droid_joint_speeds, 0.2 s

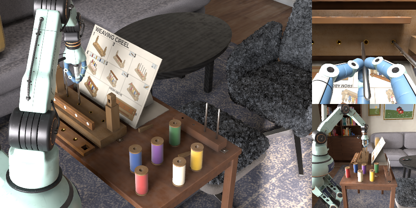R joints -45 35 90 -8 50 -12, 376 389 166, 0 0 -100, 48 88 0, 3, tips 0 -9 147, 9 4 148, -9 4 148. Torso joints 268. Base. Camera -518 -1058 1229, 55 60 -58, 74 -68 0

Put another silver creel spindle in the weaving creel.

[-0.05, 0.10, -0.11, 0.00, 0.02, 0.03, 1.00, 0.000, 0.000, 0.000, 0.000, 0.000, 0.000, 0.000, 0.000, 0.000, 0.000, 0.000, 0.000, 0.00]
